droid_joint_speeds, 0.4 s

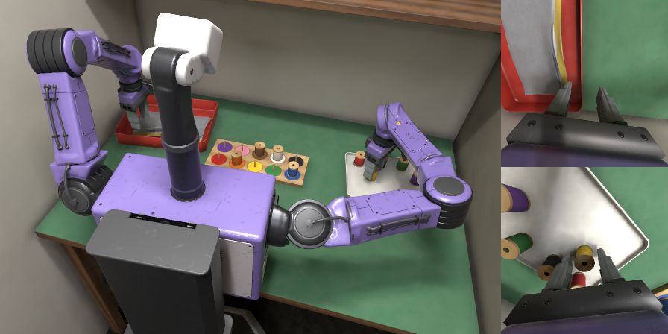R joints 123 75 51 97 67 99 113, 485 -443 840, 0 0 -100, -82 57 0, 48. L joints 162 8 -6 109 10 -62 96, 468 314 927, 0 -1 -100, -99 12 0, 48. Torso joints 635. Base. Camera -422 -210 1699, 69 12 -71, 19 -98 2

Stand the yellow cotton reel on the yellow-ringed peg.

[-0.03, 0.00, -0.01, 0.00, 0.01, -0.04, 0.02, 0.49, 0.00, 0.00, 0.00, 0.00, 0.00, 0.00, 0.00, 0.49, 0.000, 0.000, 0.000, 0.000]
